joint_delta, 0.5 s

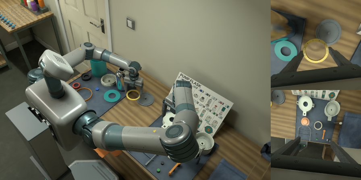R joints -12 124 15 123 119 -72 37, 436 -417 388, 0 0 -100, 0 -100 0, 128. L joints 78 20 -94 89 80 -82 94, 617 51 99, -2 0 -100, 41 -91 0, 105. Torso joints 784. Base. Camera -221 -744 1393, 50 46 -73, 69 -72 1

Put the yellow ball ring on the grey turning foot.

R502500501501502499501500 L473361515183501532347494 B500500500
